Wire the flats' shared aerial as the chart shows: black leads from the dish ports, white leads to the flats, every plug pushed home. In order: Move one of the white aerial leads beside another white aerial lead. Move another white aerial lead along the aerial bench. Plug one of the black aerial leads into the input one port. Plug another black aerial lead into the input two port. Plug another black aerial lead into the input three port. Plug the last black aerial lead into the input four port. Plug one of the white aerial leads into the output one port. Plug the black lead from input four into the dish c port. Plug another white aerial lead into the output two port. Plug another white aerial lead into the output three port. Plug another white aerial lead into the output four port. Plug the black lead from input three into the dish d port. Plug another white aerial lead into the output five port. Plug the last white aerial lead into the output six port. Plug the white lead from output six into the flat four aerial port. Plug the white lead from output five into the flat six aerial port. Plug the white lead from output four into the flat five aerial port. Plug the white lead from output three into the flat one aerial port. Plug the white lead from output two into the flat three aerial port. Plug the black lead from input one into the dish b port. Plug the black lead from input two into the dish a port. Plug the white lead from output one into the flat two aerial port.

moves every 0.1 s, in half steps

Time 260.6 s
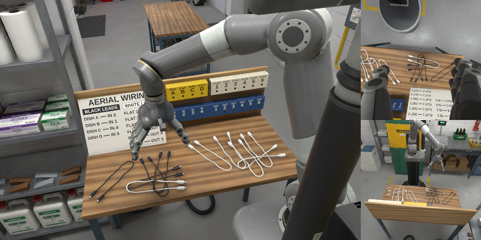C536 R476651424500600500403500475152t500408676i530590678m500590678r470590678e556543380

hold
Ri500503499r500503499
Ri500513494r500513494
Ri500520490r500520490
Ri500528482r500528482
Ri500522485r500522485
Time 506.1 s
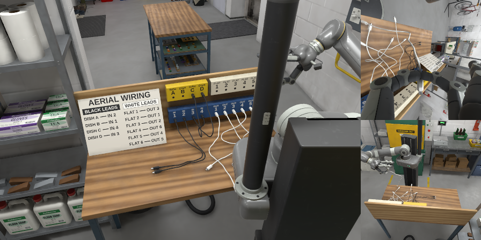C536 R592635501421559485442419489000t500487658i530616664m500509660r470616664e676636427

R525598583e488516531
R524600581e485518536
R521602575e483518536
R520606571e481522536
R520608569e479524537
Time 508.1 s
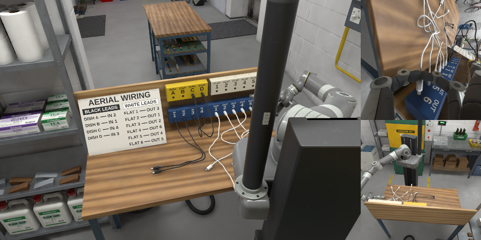C536 R604713552421560483441420489000t500487658i530616664m500509660r470616664e648650469

Ri500497503r500498501
Ri500497503r500499501
Ri500497502
Rr500499501
R498502500r500501499
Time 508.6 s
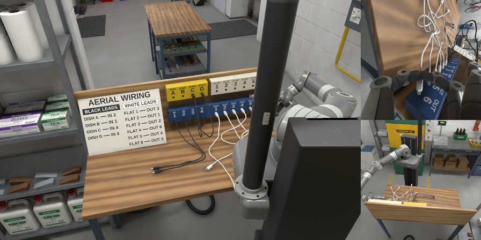C536 R604713553422560483441420489000t500487658i530611667m500509660r470615665e648650468

R493508505496490499500
R486510513493482497500
R485506517495488497500r500499500
R492502512i500501500r500498501
R498498509r500497502
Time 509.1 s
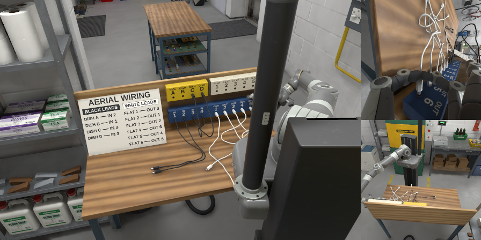C536 R602715555424560475442420487000t500487658i530612667m500509660r470614665e636647479

R498500511r500497502
R500498510502502500500
R508494509504506501500i500499500
R512490510506508501500t500504498m500495497
R509490515506508501500m500494496
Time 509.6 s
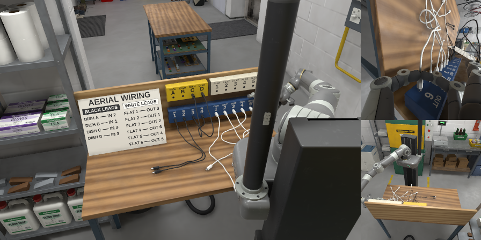C536 R603714558423560480441420487000t500487658i530611667m500509661r470612667e636647479

R505492515504506501500t500505497m500493495r500499501
R503494516502504502500i500500501m500491495
R499496516t500506496
R495496517i500499501m500490494r500499501
Rt500507496i500500499m500489493r500499501
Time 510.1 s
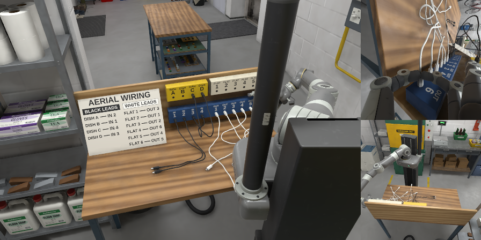C536 R604713560422560482441420488000t500487658i530611668m500509661r470611668e635647480

Ri500501499m500488493r500498501
Rt500508495i500498501m500487492r500499500
hold
R499496506t500509494i500495503m500486491r500498501
R498498500i500496502m500485490r500497502
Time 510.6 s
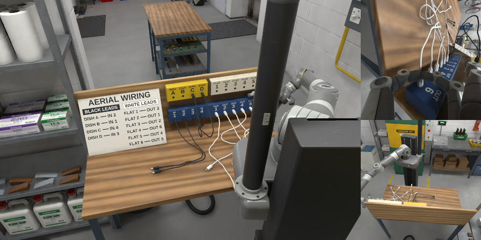C536 R604713560422560482441420487000t500487659i530608669m500510661r470609669e636647479

R500498498t500510494i500496502m500484490r500496503
R499498496
Rt500511493i500497502m500483489r500496502
hold
Rt500512493i500497502m500482488r500497501
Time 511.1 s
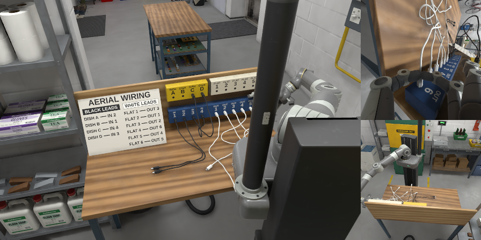C536 R603713559422560482441420487000t500487659i530603672m500509661r470603672e638647478

Rt500512492i500497502m500481487r500497501
Rr500498501
Rt500508494i500504497m500487491r500505498
Rt500499498i500516490m500500496r500516490
Rt500492500i500520487m500509499r500519487
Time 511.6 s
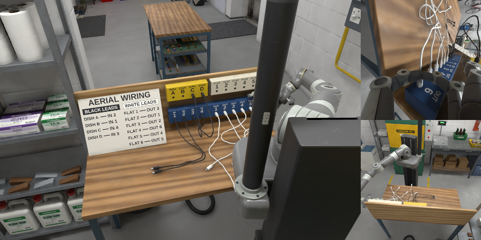C536 R603713559422560482441420487000t500486658i530611668m500510660r470610668e638647478

Rt500491501i500516489m500510500r500516489
Rt500492500i500510492m500510501r500511491
Rt500496500m500504501
Rt500499499
R504498497
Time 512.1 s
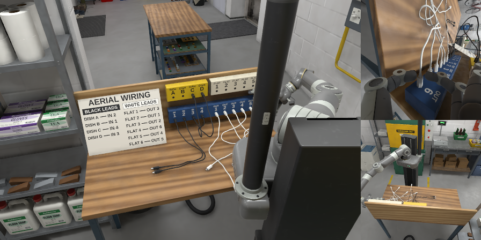C536 R604713559422560483441420487018t500478658i530624658m500519660r470624657e638647478

R515490493
R528482488
R533478483502504498500
R530480478501510496500e564504444
R519488474500516492500
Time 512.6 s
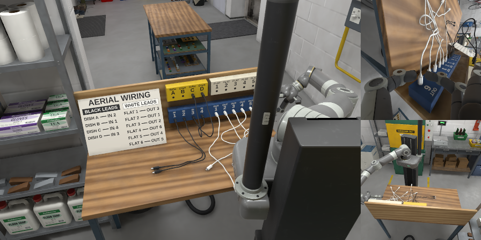C536 R611709555423562487438422490017t500479657i530624657m500519660r470625657e648646470

R507496472500522490500
R501498473502524487500
R498498472502526487500
R499500465499532486500
R498500460498536482500e544524406
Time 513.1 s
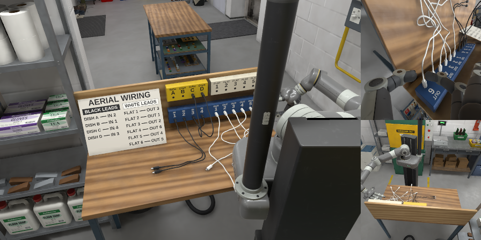C536 R611709547432573507427432508017t500479657i530624657m500519660r470625657e665651446

R498500458498538480500e535526409
R497500454494542481500e526528413
R496502448492548479500e522520416
R497500444489552478500e520504427
R495500442487554478500e517492444
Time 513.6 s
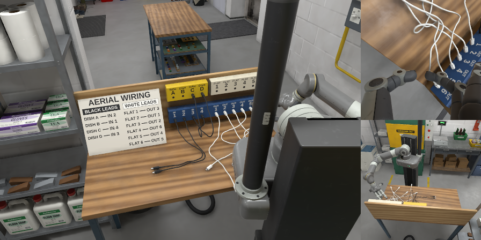C536 R611709533457586527427450547017t500479657i530624657m500519660r470625657e672656423

R495502444486556478500e515484462
R496504440482558481500e512480479
R497504435478562484500e509476494
R497502433475564487500e507474507
R497504433473566489500e504474520
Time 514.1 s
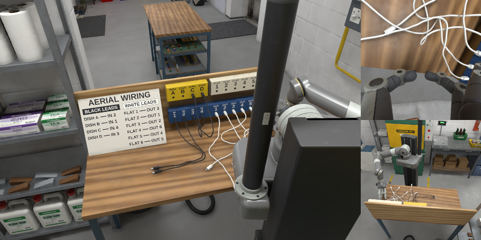C536 R611710515488596526463472588017t500479657i530624657m500519660r470625657e675651416

R497506433474568491500e502480522
R499504431475568495500e504472520
R500504429477570498500e507460513
R500506429480570500500e506472501
R500506427482570504500e507480484
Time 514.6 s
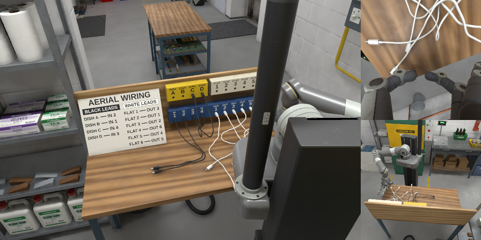C536 R610712496502600509528491596017t500479657i530624657m500519660r470625657e676645418

R500504429485572505500
R501504434489566504500e505504464
R499504443491556504500e507502462
R500502457493540504500e502504471
R500502471496526503500e501508473
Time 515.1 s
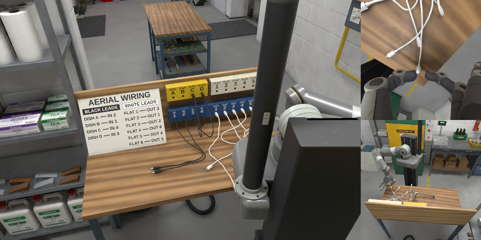C536 R610712480500600501572499569017t500479657i530624657m500519660r470625657e678645408

R499502484498514502500
R499500494498504500500
R500500500
hold
R500502500
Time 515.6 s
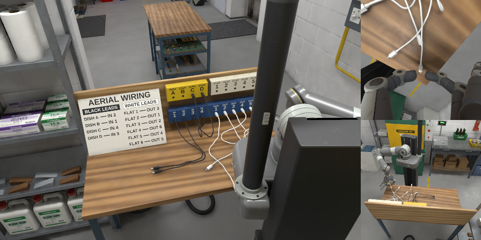C536 R610713479500600500575500566017t500479657i530624657m500519660r470625657e678645406

R500518500502500502500e500500492
R500540502503502504500e501502485
R500554502505502505500e501496485
R500558500505502505500e500502482
R500550498505502503500e500500488
